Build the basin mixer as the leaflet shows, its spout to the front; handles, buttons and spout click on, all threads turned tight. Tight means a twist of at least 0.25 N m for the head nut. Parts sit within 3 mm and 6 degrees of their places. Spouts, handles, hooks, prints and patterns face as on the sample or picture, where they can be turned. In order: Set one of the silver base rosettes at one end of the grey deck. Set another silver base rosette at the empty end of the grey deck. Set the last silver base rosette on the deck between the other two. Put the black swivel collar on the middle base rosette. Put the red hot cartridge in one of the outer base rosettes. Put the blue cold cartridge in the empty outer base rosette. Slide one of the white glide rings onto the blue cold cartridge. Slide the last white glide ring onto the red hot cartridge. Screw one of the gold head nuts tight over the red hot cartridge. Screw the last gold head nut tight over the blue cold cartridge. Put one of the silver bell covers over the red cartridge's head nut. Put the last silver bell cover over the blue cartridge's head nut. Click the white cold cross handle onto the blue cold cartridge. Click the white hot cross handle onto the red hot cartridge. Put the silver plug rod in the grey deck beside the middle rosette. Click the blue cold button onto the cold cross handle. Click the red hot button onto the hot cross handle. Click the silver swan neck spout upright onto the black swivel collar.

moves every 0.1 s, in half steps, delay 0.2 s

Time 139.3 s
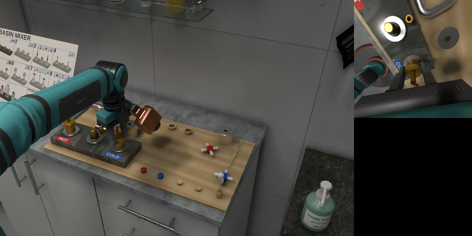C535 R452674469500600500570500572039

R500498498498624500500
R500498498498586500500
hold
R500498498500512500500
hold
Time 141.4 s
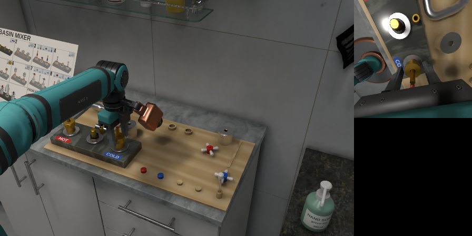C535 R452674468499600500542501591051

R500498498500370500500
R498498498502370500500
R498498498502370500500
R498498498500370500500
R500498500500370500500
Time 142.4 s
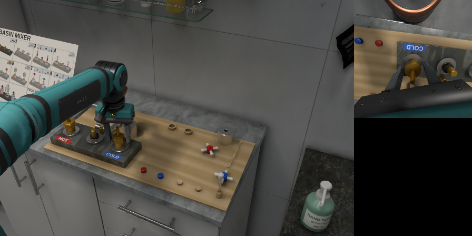C535 R452674468500600500400500499051

R498498498500370500500
R498498498500370500500
R498498500500370500500
R500498498500370500500
R500498500498370500500
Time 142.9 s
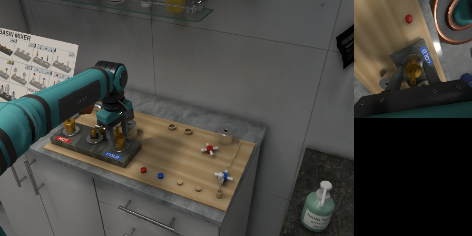C535 R452674468500600500448500415051

R500498498498370500500
R498498500498370500500
R498498498500376500500
R500498498500410500500
R500498498500448500500
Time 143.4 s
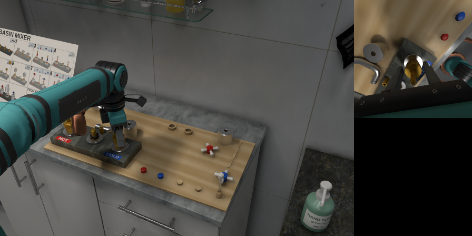C535 R452674468500600500544500410051

hold
hold
hold
R498496498500500500460
R498498498500500500460
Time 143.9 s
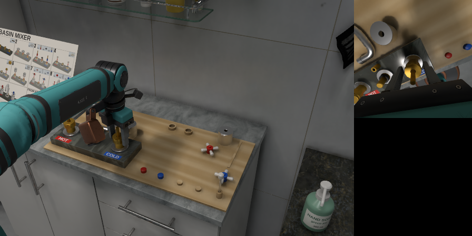C535 R452674469500600500577500437051

R498498498500500500461
hold
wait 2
R500498498500544500500
R500498498500588500500
R500498498500618500500
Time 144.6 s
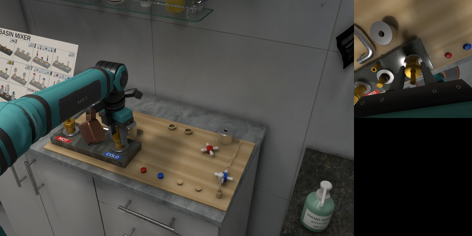C535 R452674468500600500577500437039

R498498498500624500500
R498498498500624500500
R498498500500626500500
R498498500500626500500
R498498500500626500500
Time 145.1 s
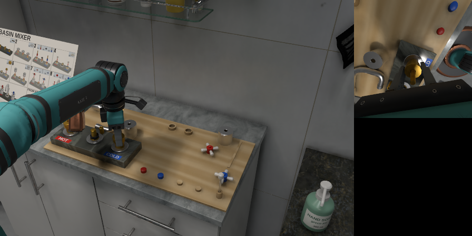C535 R452674468500600500508500400039

R498498500500626500500
R500498500500626500500
R500498500500626500500
R500498500500626500500
R500498500500626500500
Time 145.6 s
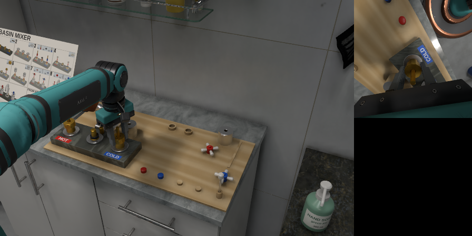C535 R452674468500600500422500438039

R500498500500626500500
R500498500500626500500
R500498500502626500500
R500498500502626500500
R500498500500626498500
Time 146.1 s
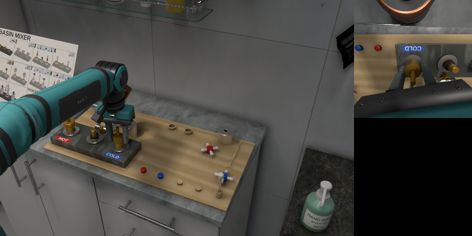C535 R452674468500600499404500529039

R502498500500626498500
R502498500500626498500
R502498500500626498500
R502498500500626498500
R502498500500624498500
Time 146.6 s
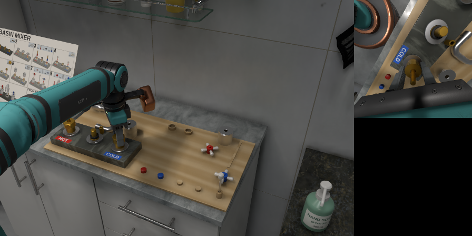C535 R452674468499600500471500596039

R502498498500624500500
R502498498500626500500
R502498498500622500500
R500498498500602500500
R500498498500576500500
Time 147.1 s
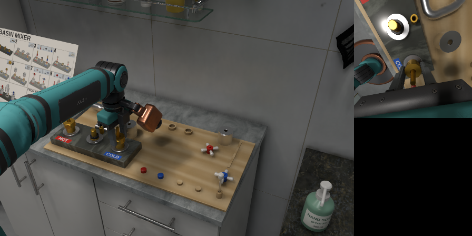C535 R452674468500600500562500578039

R500498498500546500500
hold
hold
hold
hold
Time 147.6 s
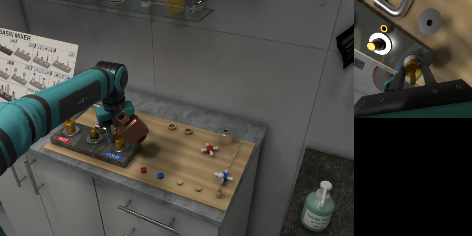C535 R452674468500600500593500536040

R500498498500502500512
hold
hold
R500498498500502500500
hold
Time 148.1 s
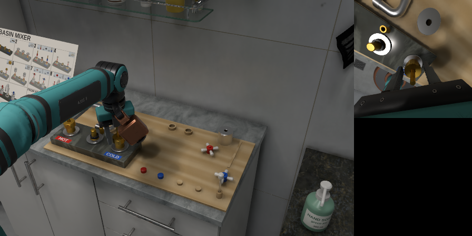C535 R452674468500600500593500535051

hold
R498498500500500500460
R498498500500500500460
R498498498500500500460
hold
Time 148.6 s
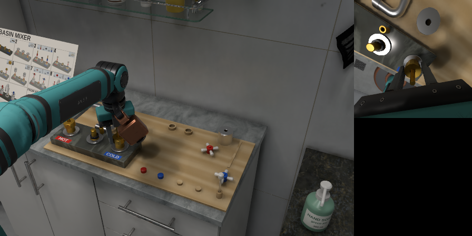C535 R452674468500600500594500535040

R500498498500502500500
R500498498500512500500
R500498498500524500500
R500498500500532500500
R500498500500534500500
R500498500500524500500
hold
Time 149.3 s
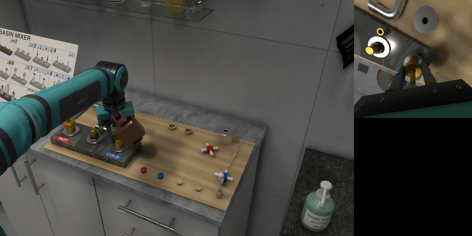C535 R452674468500600500597500525039

hold
hold
R500498498500506500512
hold
hold
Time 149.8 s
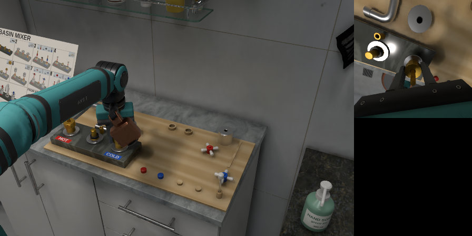C535 R452674469500600500599500517039

hold
hold
hold
R498478498
R498456498
R500428498
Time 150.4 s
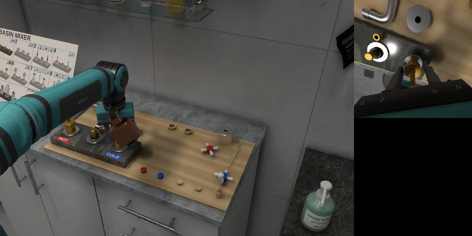C535 R452674469500600500599500514051

R504412499
R526414503500498500500
R550430507500496500515
R585458513500494500500
R609480517500492500500
